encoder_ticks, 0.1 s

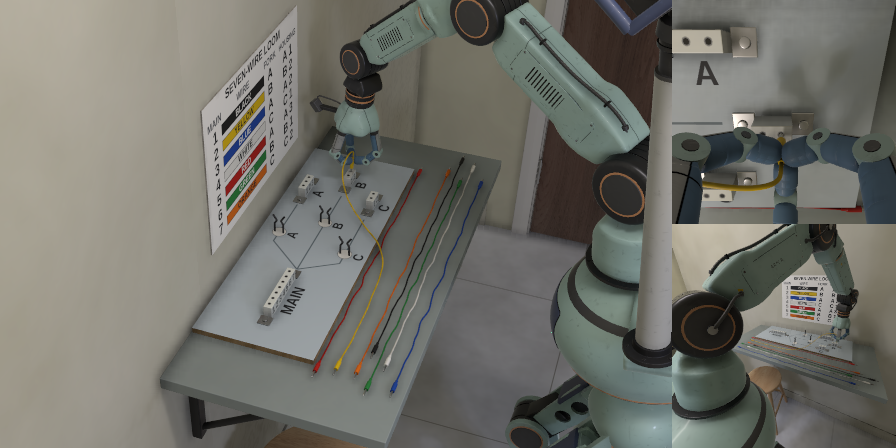R joints 24 46 79 7 44 91, 547 -240 59, 7 0 -100, -49 -87 -4, 3, tips 0 -10 132, 7 3 131, -8 6 133. Torso joints 274. Base. Camera -9 1444 1254, 26 -75 -61, -94 -34 2
2317,2571,2944,2129,2552,3087,3,0,-10,132,7,3,131,-8,6,133,274,0,0,2048

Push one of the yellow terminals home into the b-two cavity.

2315,2583,2938,2129,2548,3089,0,0,-2,126,-3,-2,123,4,-2,123,274,0,0,2048
